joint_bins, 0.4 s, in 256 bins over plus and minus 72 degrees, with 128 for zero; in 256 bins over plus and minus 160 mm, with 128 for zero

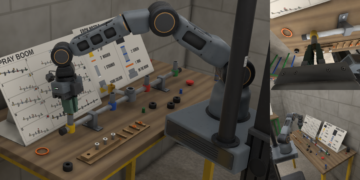R joints -55 51 67 7 70 39, 361 465 118, -17 -5 -98, 22 -97 1, 11. Torso joints 531. Base. Camera -770 1222 798, 67 -62 -41, -66 -75 5

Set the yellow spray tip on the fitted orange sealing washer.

128 128 129 128 128 128 59 128 128 128 128
